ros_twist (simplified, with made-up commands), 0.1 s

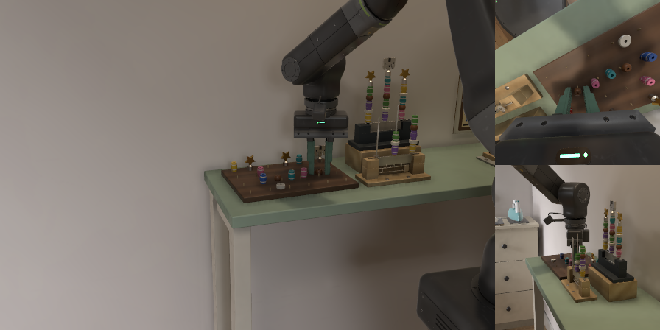R 485 197 868, 0 -1 -100, 28 96 -1, 23. Camera -578 574 1262, 93 -19 -33, -21 -98 -1

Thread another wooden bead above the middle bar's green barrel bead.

twist: {linear: {x: 0.000, y: 0.000, z: 0.000}, angular: {x: 0.00, y: 0.00, z: 0.00}}
gripper: {position: 0.010}
